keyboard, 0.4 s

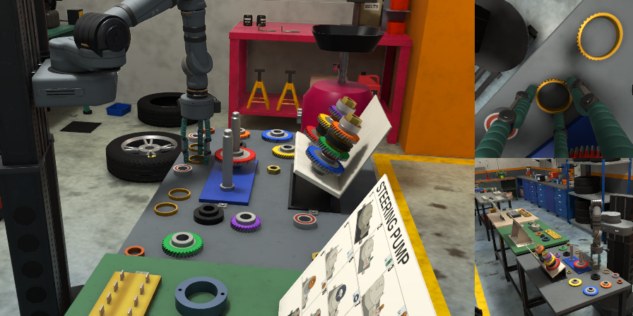R -112 609 1501, 0 100 0, 16 0 99, 57. Base. Camera 583, 1 38 93, 100 -2 0

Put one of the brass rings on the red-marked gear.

> d5 r34 s3 x7
